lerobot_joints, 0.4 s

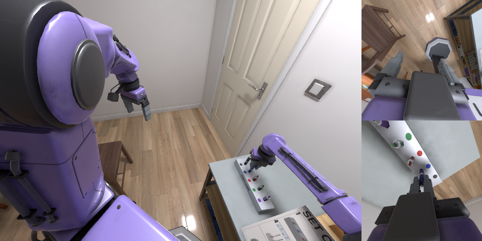R joints 72 24 99 66 -74 -102 -120, 603 -143 124, 0 0 -100, -22 97 0, 14. L joints 170 -14 -38 113 42 -81 -21, 381 411 423, 0 0 -100, 0 -100 0, 94. Torso joints 797. Base. Camera 121 43 758, 63 37 -68, 51 -86 0
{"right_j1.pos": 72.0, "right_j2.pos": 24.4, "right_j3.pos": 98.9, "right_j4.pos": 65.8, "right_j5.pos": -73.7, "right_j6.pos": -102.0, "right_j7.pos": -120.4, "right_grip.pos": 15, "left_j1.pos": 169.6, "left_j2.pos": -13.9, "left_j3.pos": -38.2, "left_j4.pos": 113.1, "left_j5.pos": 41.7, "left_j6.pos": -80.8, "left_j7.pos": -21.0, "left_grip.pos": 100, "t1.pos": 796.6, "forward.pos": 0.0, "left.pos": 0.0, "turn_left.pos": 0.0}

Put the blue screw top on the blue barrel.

{"right_j1.pos": 74.3, "right_j2.pos": 24.5, "right_j3.pos": 94.7, "right_j4.pos": 65.5, "right_j5.pos": -71.7, "right_j6.pos": -99.1, "right_j7.pos": -65.4, "right_grip.pos": 0, "left_j1.pos": 169.5, "left_j2.pos": -13.8, "left_j3.pos": -38.1, "left_j4.pos": 112.9, "left_j5.pos": 41.7, "left_j6.pos": -80.9, "left_j7.pos": -20.9, "left_grip.pos": 100, "t1.pos": 796.4, "forward.pos": 0.2, "left.pos": 0.0, "turn_left.pos": 0.0}
